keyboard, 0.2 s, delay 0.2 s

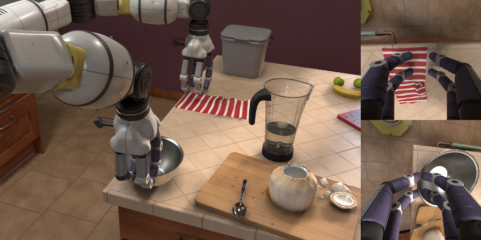R -94 739 1015, 5 98 20, 24 -21 95, 0, tips 30 -10 231, 29 14 232, -29 15 233, -29 -8 231. L 88 771 1707, 0 100 0, 37 0 93, 48, tips 29 37 235, 29 -37 235, -29 -37 235, -29 37 235. Camera 816, 1 48 88, 100 -2 0

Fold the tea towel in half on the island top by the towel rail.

R> index 0 -1 -1 ring 0 1 -1 L> a1 f8 x1
